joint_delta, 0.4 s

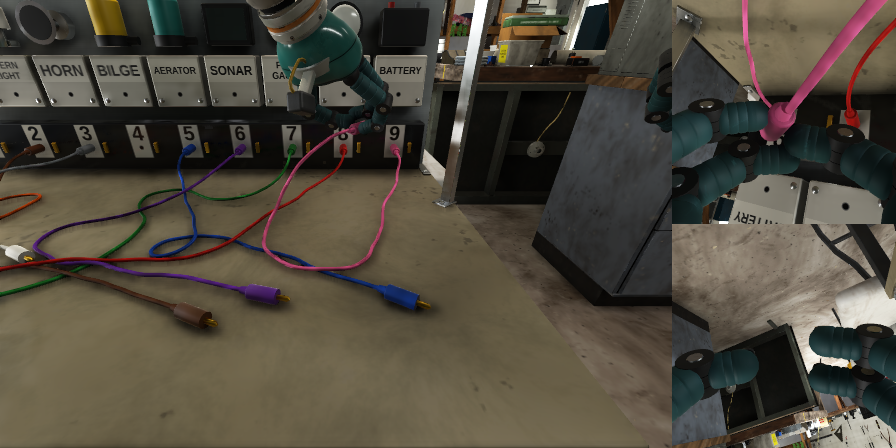R joints 30 56 10 133 44 -91 -33, 502 -344 132, 67 0 -74, 27 93 25, 26, tips 0 -22 129, 12 21 131, -12 21 131. L joints 122 46 -106 97 61 -33 -11, 616 -29 110, 52 -42 -75, 43 88 -19, 0, tips 0 9 129, 12 -16 132, -12 2 128. Torso joints 415. Base. Head 0 29. Camera 191 0 192, 88 0 -48, 0 -100 0

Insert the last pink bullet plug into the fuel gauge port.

R500500500500500500500499t500500500i500500500m500500500 L509547525530485383637500t500492495i500511495m500503498
